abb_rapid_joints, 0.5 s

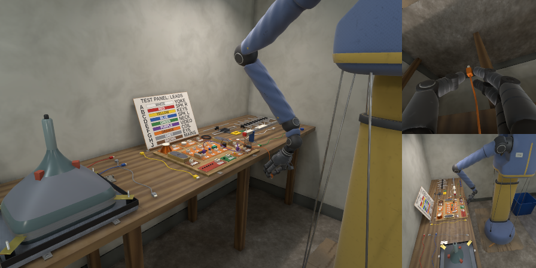R joints -23 61 -89 95 33 -60 88, -186 -590 594, -7 -48 -87, 96 -28 8, 17, tips 0 -20 176, 15 19 178, -15 20 178. Torso joints 922. Base. Camera 960 195 1232, -59 -75 -29, -78 62 0
MoveAbsJ [-23.4,61.3,-88.7,95.2,32.6,-60.3,88.1], vmax, fine, tool0;
g_MoveTo 16.8;
Set_thumb [0.0,-20.1,176.1];
Set_index [15.2,18.9,178.0];
Set_middle [-15.2,19.5,177.9];
Set_torso [922.1];
Set_base [0.0,0.0,0.0];

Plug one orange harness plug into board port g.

g_MoveTo 1.7;
Set_thumb [0.0,-12.8,176.1];
Set_index [15.2,9.8,178.0];
Set_middle [-15.2,10.7,177.9];
